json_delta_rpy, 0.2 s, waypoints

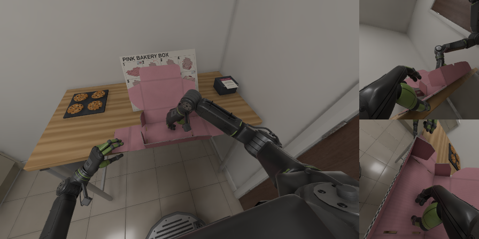R 517 -142 886, 15 -32 -93, 40 89 -24, 35, tips 15 22 124, 24 72 126, 6 71 125, -10 41 66, -22 39 60. L 461 147 890, 46 -83 -32, -18 27 -95, 67, tips 15 -5 127, 24 -86 125, 6 -89 125, -10 -40 66, -22 -39 60. Base. Head -17 48. Camera 98 -22 1421, 64 -19 -74, -29 -96 0

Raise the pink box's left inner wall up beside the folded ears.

{"right": {"position": {"x": -2.6, "y": -1.6, "z": -5.7}, "rotation": {"roll": -0.6, "pitch": 0.7, "yaw": 0.1}, "grip": 0.37, "thumb": {"thumb_x": 0.2, "thumb_y": 0.1, "thumb_z": 0.5}, "index": {"index_x": 1.5, "index_y": 1.9, "index_z": 0.6}, "middle": {"middle_x": 0.0, "middle_y": 0.2, "middle_z": 0.1}, "little": {"little_x": 0.2, "little_y": 0.0, "little_z": 0.1}}, "left": {"position": {"x": 11.9, "y": -1.7, "z": 3.8}, "rotation": {"roll": 0.1, "pitch": 0.1, "yaw": 0.1}, "grip": 0.56, "thumb": {"thumb_x": 0.0, "thumb_y": -1.0, "thumb_z": -2.0}, "index": {"index_x": 0.0, "index_y": 12.0, "index_z": 0.0}, "middle": {"middle_x": 0.0, "middle_y": 12.0, "middle_z": 0.0}, "ring": {"ring_x": 0.0, "ring_y": -0.1, "ring_z": 0.0}, "little": {"little_x": 0.2, "little_y": 0.0, "little_z": 0.1}}, "base": {"forward": 0.2, "left": 0.0, "turn_left": 0.0}}
